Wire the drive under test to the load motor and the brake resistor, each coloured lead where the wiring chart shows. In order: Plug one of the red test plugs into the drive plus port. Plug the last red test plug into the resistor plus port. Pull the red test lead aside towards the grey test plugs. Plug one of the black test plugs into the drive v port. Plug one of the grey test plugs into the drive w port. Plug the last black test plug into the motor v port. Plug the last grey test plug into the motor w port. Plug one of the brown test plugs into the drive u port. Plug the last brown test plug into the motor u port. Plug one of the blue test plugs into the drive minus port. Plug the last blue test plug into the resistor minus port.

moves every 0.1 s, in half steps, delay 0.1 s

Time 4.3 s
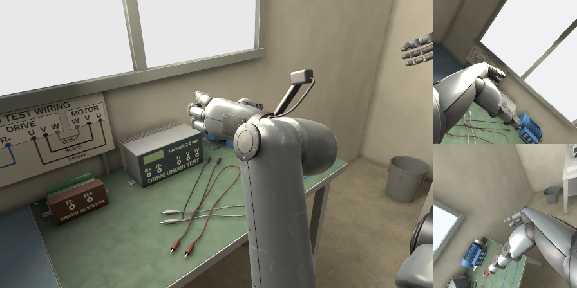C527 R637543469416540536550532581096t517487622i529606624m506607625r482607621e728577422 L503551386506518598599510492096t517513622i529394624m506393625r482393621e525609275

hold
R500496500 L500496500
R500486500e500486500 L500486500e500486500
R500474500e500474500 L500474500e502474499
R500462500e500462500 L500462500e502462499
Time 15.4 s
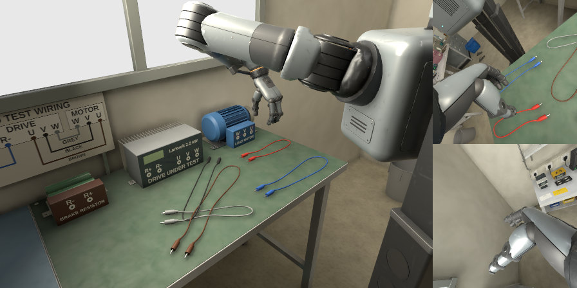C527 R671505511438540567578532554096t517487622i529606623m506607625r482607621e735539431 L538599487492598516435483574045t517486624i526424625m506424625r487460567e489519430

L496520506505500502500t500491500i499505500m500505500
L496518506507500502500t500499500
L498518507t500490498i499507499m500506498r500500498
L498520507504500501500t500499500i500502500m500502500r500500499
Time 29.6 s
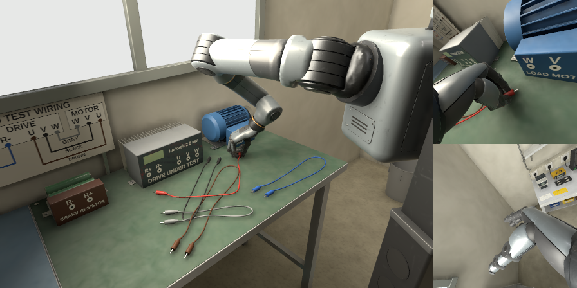C527 R671505511438540567578532554096t517487622i529606623m506607625r482607621e735540431 L519642499503600508600498496006t516463624i525440625m506441624r487460563e495538446

Lr500500497
hold
Lr500499497
L504512499
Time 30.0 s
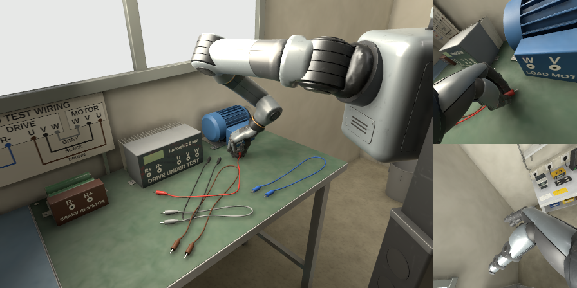C527 R671505511438540567578532554096t517487622i529606623m506607625r482607621e735540431 L519642499503600508600498496006t516463624i525440625m506441624r487460559e495538446

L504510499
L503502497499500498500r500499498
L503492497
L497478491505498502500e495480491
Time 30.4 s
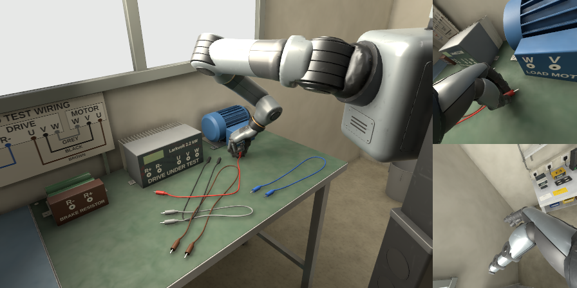C527 R671505511438540567578532553096t517487622i529606623m506607625r482607621e735540431 L519642499503600508600497496006t516463624i525441625m506441624r487458557e495537445

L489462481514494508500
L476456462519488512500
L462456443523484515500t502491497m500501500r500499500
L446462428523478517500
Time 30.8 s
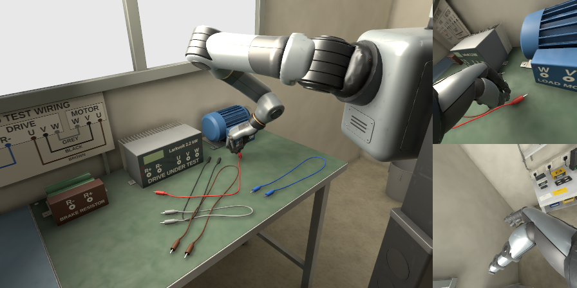C527 R672505511438540567578532553096t517487622i529606623m506607625r482607621e735539431 L514633492494598521600505503000t517455621i524446623m506446622r487458556e491531439

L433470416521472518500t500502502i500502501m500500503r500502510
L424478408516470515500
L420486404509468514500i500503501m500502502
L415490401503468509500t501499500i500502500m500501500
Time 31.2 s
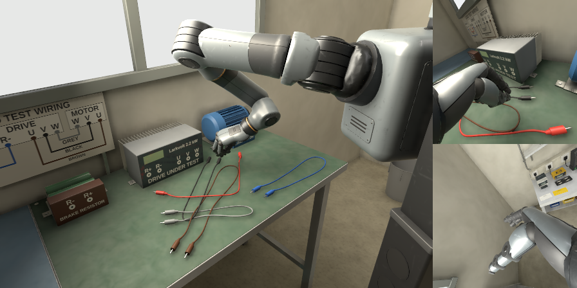C527 R671505511438540567578532554096t517487622i529606623m506607625r482607621e735539431 L495627470476593529595515529000t516458624i524446625m506446625r487460566e485528423

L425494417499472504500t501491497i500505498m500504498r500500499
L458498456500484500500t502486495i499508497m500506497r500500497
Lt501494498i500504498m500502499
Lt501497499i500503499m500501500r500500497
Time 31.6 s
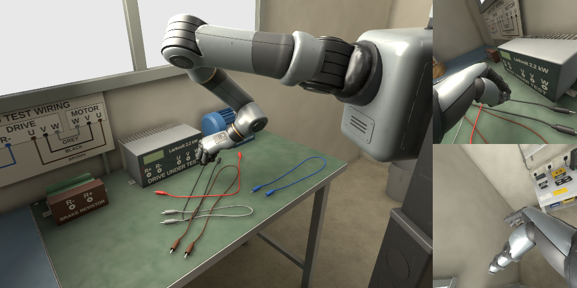C527 R671505511438540567578532554096t517487622i529606623m506607625r482607621e735539431 L487627462473592527591516538000t516457623i524447625m506448624r487460563e483525413

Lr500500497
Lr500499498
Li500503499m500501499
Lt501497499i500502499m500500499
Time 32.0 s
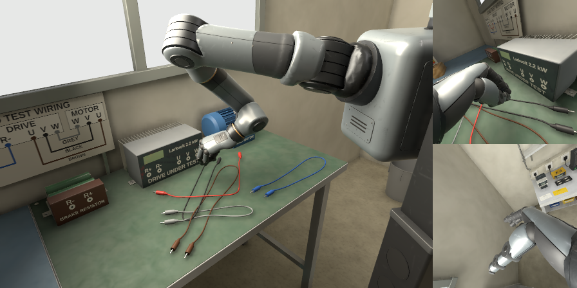C527 R671505511438540567578532554096t517487622i529606623m506607625r482607621e735539431 L487627462473592527591516538000t516457623i524447625m506448624r487459561e483525413

L500500500t500503500i500497500m500496500r500500501
Lt500512500i501489500m500489501r500501504
Lt500517500i501487500m500485501r500501505
Li501488500r500500504
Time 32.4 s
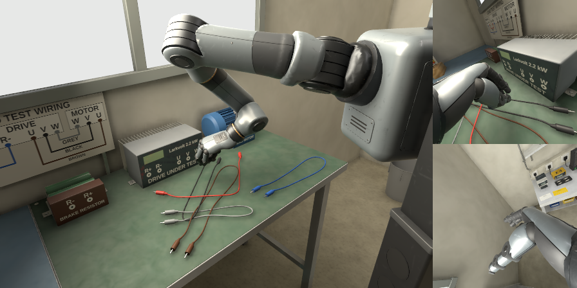C527 R671505511438540567578532553096t517487622i529606623m506607625r482607621e735539431 L487627462473593527591516538012t516467623i525438625m506438625r487460564e483525413

hold
Lr500500501
hold
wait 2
L500498500
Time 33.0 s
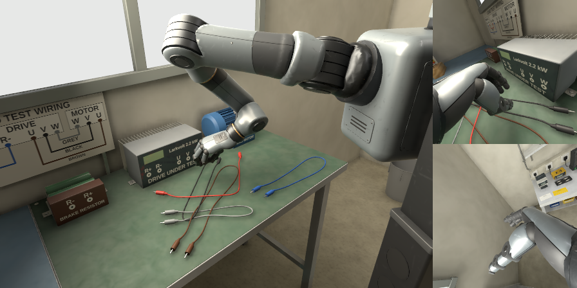C527 R671505511438540567578532554096t517487622i529606623m506607625r482607621e735539431 L487627462473593527591516538026t516474623i525431625m506432625r487460567e483525413

L500490500
L500482500
L499476498
L499470498
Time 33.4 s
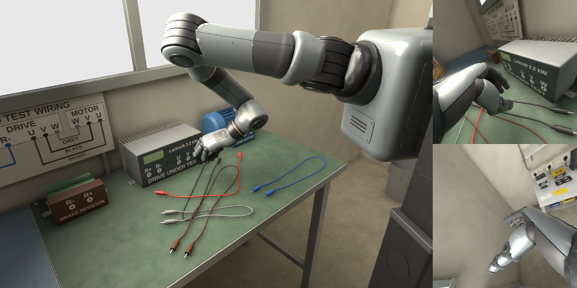C527 R671505511438540567578532554096t517487622i529606623m506607625r482607621e735539431 L487622462473593527591516538026t516474623i525431625m506432625r487460567e483523411

L500468500
L501470502
L500480500
L500488500
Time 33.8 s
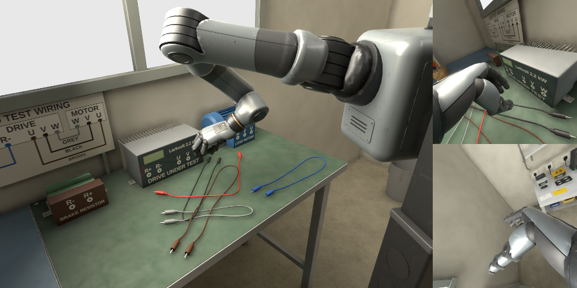C527 R671505511438540567578532554096t517487622i529606623m506607625r482607621e735539431 L487617462473593527591516538026t516474623i525431625m506432625r487460567e484521406

L500494500
hold
hold
L506496511499502498500
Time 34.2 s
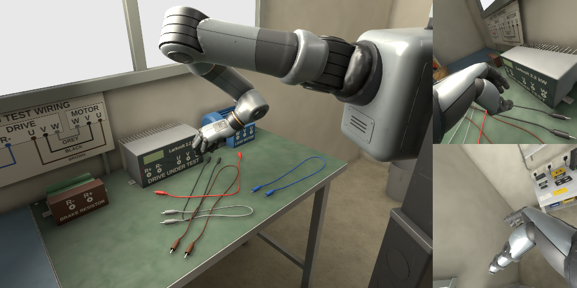C527 R671505511438540567578532554096t517487622i529606623m506607625r482607621e735539431 L487617462473593527591516538026t516474623i525431625m506432625r487460567e484521405

L515494522497504497500
L530496542494510496500
L548502555491514493500
L565514568490520491500
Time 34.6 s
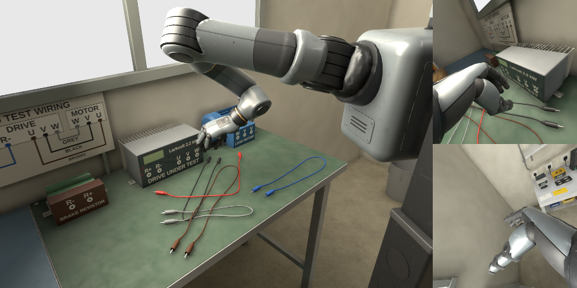C527 R671505511438540567578532554096t517487622i529606623m506607625r482607621e735539431 L494616470478594524594514531026t516474623i525431625m506432625r487460567e484522413

L575526573490524489500
L577536576488526485500e523520592
L572542576486524484500e528524588
L563546568485522482500
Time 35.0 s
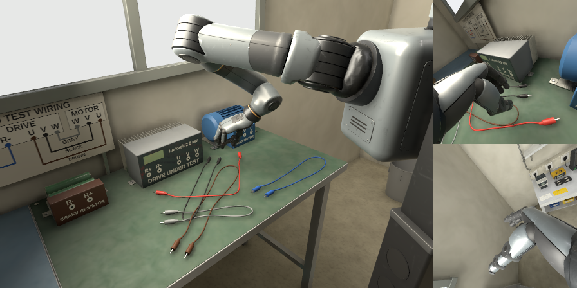C527 R671505511438540567578532553096t517487622i529606623m506607625r482607621e735539431 L510623486491598518599507513026t516474623i525431625m506432625r487460567e488527432

L550546554483518483500
L530536536486514486500
L516524522492508490500
L507512508
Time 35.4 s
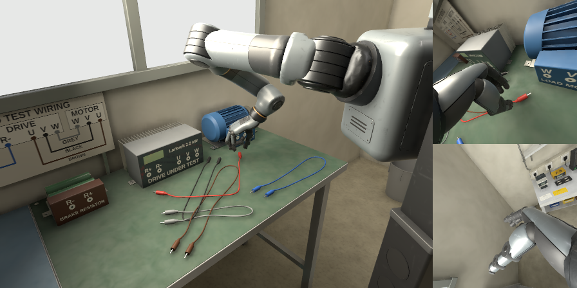C527 R671505511438540567578532553096t517487622i529606623m506607625r482607621e735539431 L519631494502600508600498503026t516474623i525431625m506432625r487460567e492532441

L503502501499500498500
hold
hold
hold
L499504503t501498500i500502499m500502499
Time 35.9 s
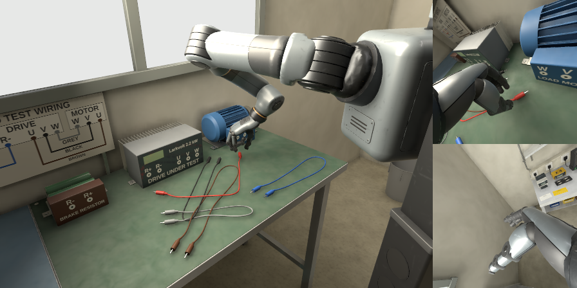C527 R671505511438540567578532554096t517487622i529606623m506607625r482607621e735539431 L519632494503600508600497503026t516474623i525431625m506432625r487460567e492532441

L498510507t501493499i500505499m500504499r500500498
L498518513500502500500t501498500i500502500m500501500r500499500
L497524516t501494499i500503500m500503499r500500499
L498530513t500503501i500499501m500499501r500500501
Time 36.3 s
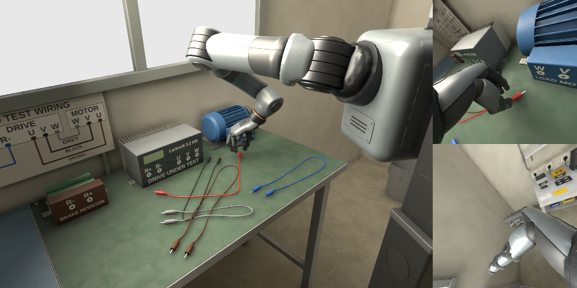C527 R671505511438540567578532554096t517487622i529606623m506607625r482607621e735539431 L519635497503600508600497502019t517470623i525435624m506434624r487459566e493534443

L499532509t499501501i500501500m500502500
L499530504t500501500m500501500
L500526500t500493499i500505499m500504499r500500498
L500520500t500498500i500501500m500501500r500500501
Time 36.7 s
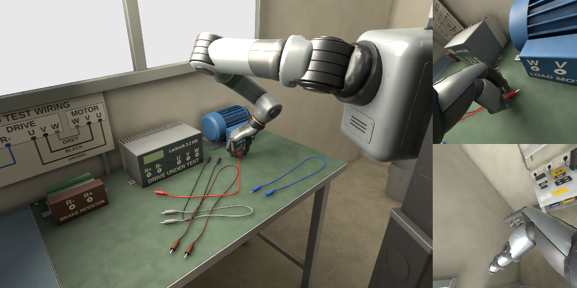C527 R671505511438540567578532553096t517487622i529606623m506607625r482607621e735539431 L519642498503600508600497502017t517470623i525436624m506436624r487460566e495538445

L500512500t500493498i500503499m500503499r500500499
L502510499t500503501i500498501m500498502r500500501
Lt500498501i500503501m500502502
hold
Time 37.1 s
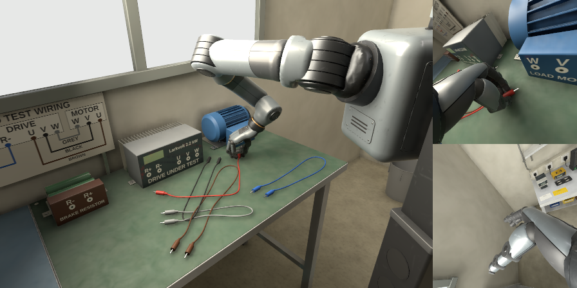C527 R671505511438540567578532554096t517487622i529606623m506607625r482607621e735540431 L518642498502600508600498502013t517468623i525438624m506438623r487460566e495538446

Lt500496500i500504500m500502501
Lt500495500i499506500m500503501
Lt500500499i500502500m500503501
Lt500498499i500502499m500499500
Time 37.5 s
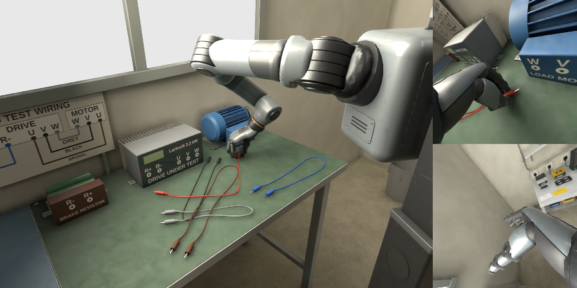C527 R671505511438540567578532554096t517487622i529606623m506607625r482607621e735540431 L518642498502600508600498502008t517466624i525441626m506441624r487460566e495538445

Lt501492498i500505498m500500499r500500499
Lt501486496i499508497m500503499r500500497
Lt502483495i499510497m500505498
Lt502485495m500506498r500500497
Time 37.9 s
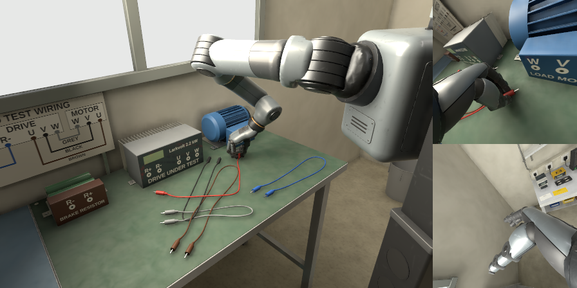C527 R671505511438540567578532554096t517487622i529606623m506607625r482607621e735540431 L518642498502600508600498502006t517463623i525440625m506441624r487460564e495538446

Lr500500497
Lr500500497
Lr500500497
hold
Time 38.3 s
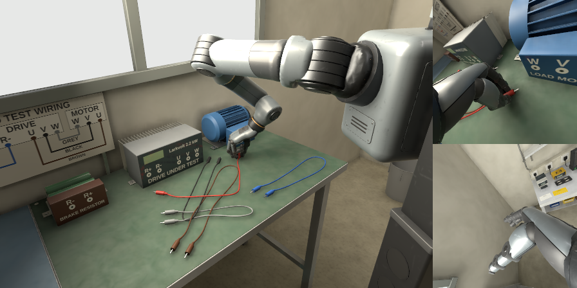C527 R671505511438540567578532554096t517487622i529606623m506607625r482607621e735540431 L518642498502600508600498502006t517463623i525440625m506441624r487460560e495538446

Lr500499497
L504510501
L504506501
L504500499r500499499
L503490497
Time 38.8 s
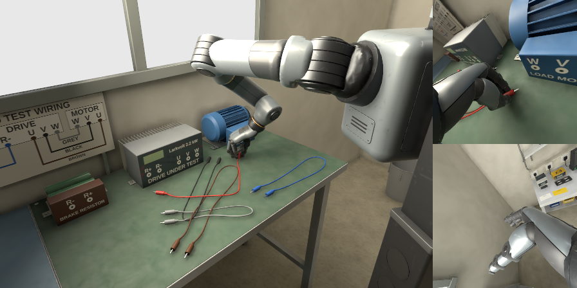C527 R671505511438540567578532553096t517487622i529606623m506607625r482607621e735540431 L518642498502600508600497502006t517463623i525440625m506441624r487458557e495538445

L497476492505498502500
L489462481514494508500
L476456462519490512500
L461456446523484515500
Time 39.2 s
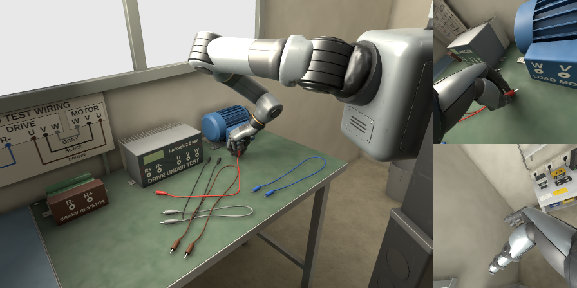C527 R671505511438540567578532553096t517487622i529606623m506607625r482607621e735539431 L517636495499599514600501505006t517463623i525441625m506441624r487458557e492534441

L447462430523478517500
L436470417519476518500
L426478408515474518500
L418484404509470514500
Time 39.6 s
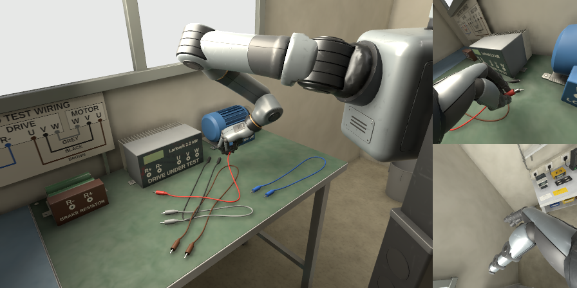C527 R671505511438540567578532554096t517487622i529606623m506607625r482607621e735540431 L504628480483594528597511521006t517463623i525441625m506441624r487458557e486529427

L416490403503470509500
L411494402499470504500
L409498403498470501500
L408502406499470496500
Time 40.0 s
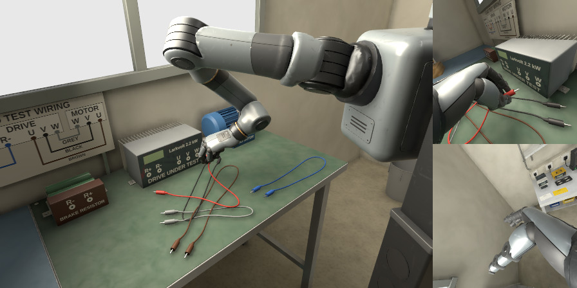C527 R671505511438540567578532554096t517487622i529606623m506607625r482607621e735540431 L482626457472593525588515544006t517463623i525441625m506441624r487458557e483524407

L411506413501474491500
L414510421506476487500
L419514436509480488500
L427518452510484488500
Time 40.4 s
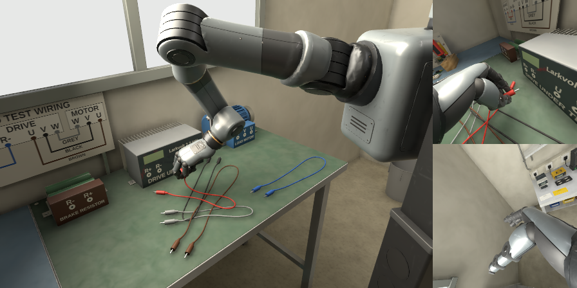C527 R671505511438540567578532554096t517487622i529606623m506607625r482607621e735540431 L466628441474594523581508559006t517463623i525441625m506441624r487458557e485518390

L442518470509490490500
L464514483506494494500
L481508494
L491504499502498499500
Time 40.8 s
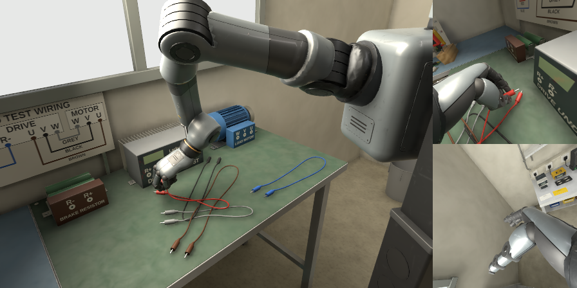C527 R671505511438540567578532554096t517487622i529606623m506607625r482607621e735539431 L455631436478594527577499564006t517463623i525441625m506441624r487458557e487517387

L496502499502500499500
hold
hold
hold
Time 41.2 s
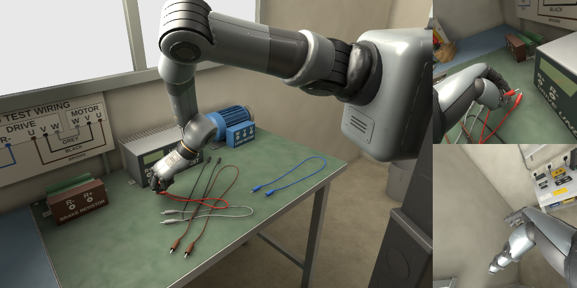C527 R671505511438540567578532554096t517487622i529606623m506607625r482607621e735539431 L454632436479594528577499564006t517463623i525441625m506441624r487458557e487517387

L498500505497498497500
L491500512494496494500
L484500521490494489500
L480500526484492487500
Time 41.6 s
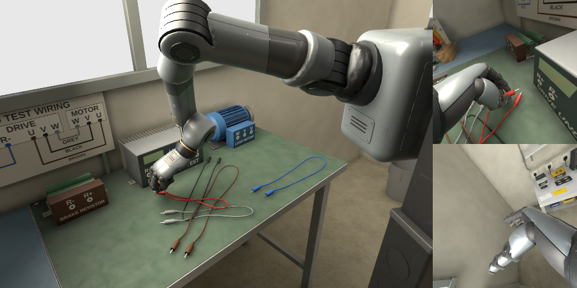C527 R671505511438540567578532554096t517487622i529606623m506607625r482607621e735539431 L452632438482596523575498566006t517463623i525441625m506441624r487458557e486518389

L477502530484492485500
L475502530486492484500
L478500527487494488500
L482498521491498493500
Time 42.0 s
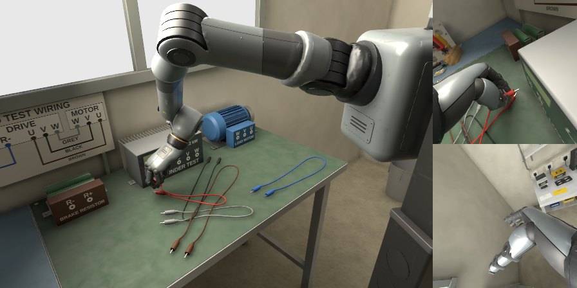C527 R671505511438540567578532554096t517487622i529606623m506607625r482607621e735539431 L448632444491599511571498571006t517463623i525441625m506441624r487458557e484521397

L485498516496500495500
L487498516
L488498513500500500500t502487496i499511496m500507497r500499499
L491500512
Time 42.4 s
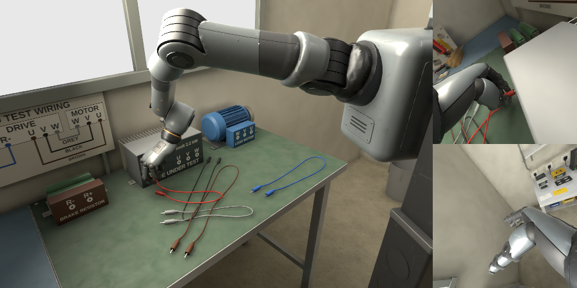C527 R671505511438540567578532554096t517487622i529606623m506607625r482607621e735539431 L445632447494599509571498571006t517463623i525441625m506441624r487458557e483522400

L493500509
L496500506
L497500503500500500500e501496508
L497500503
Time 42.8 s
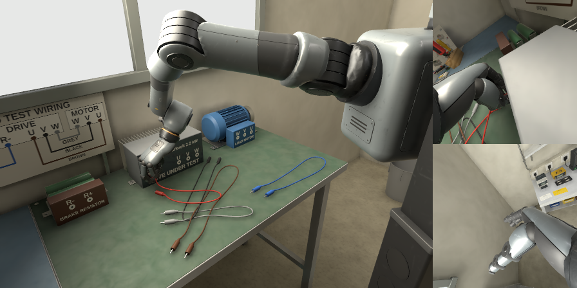C527 R671505511438540567578532554096t517487622i529606623m506607625r482607621e735539431 L444632448494599509570498571005t517464624i524442625m506442623r486457556e483523402

hold
hold
hold
L499500504t504477491i499513495m500508496r500500501
L498500507t505471487i499516493m500511494
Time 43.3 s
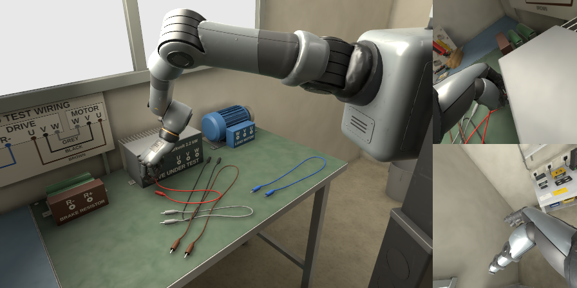C527 R671505511438540567578532554096t517487622i529606623m506607625r482607621e735539431 L444632448494599508570498571005t516464624i524442625m506442623r486457556e483522402

L495498510m500512494
L494498513t505471487i499517493m500513494
L493500515r500500499
L489500517504500499500
